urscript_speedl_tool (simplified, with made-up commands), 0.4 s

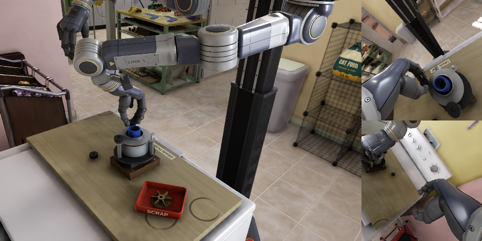R -312 294 922, 0 100 0, -30 0 -96, 46, tips 15 17 124, 23 77 125, 6 77 125, -10 40 66, -22 39 59. L -113 424 729, -1 100 0, -66 0 -75, 18, tips 16 -30 124, 24 -63 125, 6 -63 126, -11 -43 56, -22 -42 51. Base. Camera 567, 4 49 87, 100 -7 0

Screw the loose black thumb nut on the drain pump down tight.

right: speedl(in_tool([0.000, 0.000, 0.000, 0.00, 0.00, 0.00]), a=5)
right: rq_move(133)
right: set_thumb([0.000, 0.000, 0.000])
right: set_index([0.000, 0.000, 0.000])
right: set_middle([0.000, 0.000, 0.000])
right: set_ring([0.000, 0.000, 0.000])
right: set_little([0.000, 0.000, 0.000])
left: speedl(in_tool([0.000, 0.001, -0.004, 0.01, -0.01, -1.55]), a=5)
left: rq_move(185)
left: set_thumb([0.004, 0.024, 0.004])
left: set_index([0.003, -0.020, 0.003])
left: set_middle([0.000, -0.020, 0.003])
left: set_ring([0.000, 0.000, 0.000])
left: set_little([0.000, 0.000, 0.000])
set_base([0.000, 0.000, 0.000])
